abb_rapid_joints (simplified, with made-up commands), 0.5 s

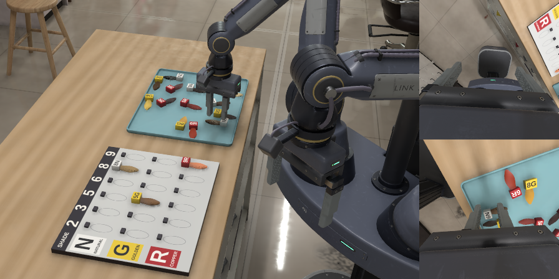R joints -3 -13 -58 129 -32 45 -65, 166 -445 907, 0 1 -100, 50 -87 0, 32. L joints -32 19 -5 77 -16 92 28, 432 109 1153, 0 0 -100, 0 -100 0, 110. Torso joints 492. Camera 952 540 1748, -49 -63 -59, -80 59 3
T_ROB_R: MoveAbsJ [-3.4,-13.2,-58.2,129.2,-31.7,45.1,-65.3], v10, fine, tool0;
T_ROB_R: g_MoveTo 31.8;
T_ROB_L: MoveAbsJ [-32.3,19.5,-5.5,77.4,-15.9,92.5,27.6], v10, fine, tool0;
T_ROB_L: g_MoveTo 110.0;
Set_torso [492.4];

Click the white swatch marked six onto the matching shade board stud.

T_ROB_R: MoveAbsJ [-3.6,-16.6,-66.4,129.6,-35.6,43.7,-80.0], v100, fine, tool0;
T_ROB_L: MoveAbsJ [-32.3,19.4,-5.5,77.6,-16.0,92.3,27.7], v10, fine, tool0;
Set_torso [493.2];
